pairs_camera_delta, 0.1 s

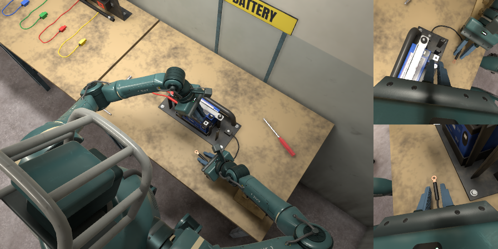R 65 128 1100, -49 -18 86, 70 -67 26, 23. L 52 -30 1040, 43 54 73, -46 82 -34, 9. Base. Camera 1861, -4 -39 -92

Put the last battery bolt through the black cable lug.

R: position x=+0 y=+1 z=+2 rotation rx=-0.6 ry=+0.4 rz=-0.2 grip=-22 | L: position x=+0 y=+0 z=+0 grip=-9 | base forward=+0 left=+0 turn_left=+0.0
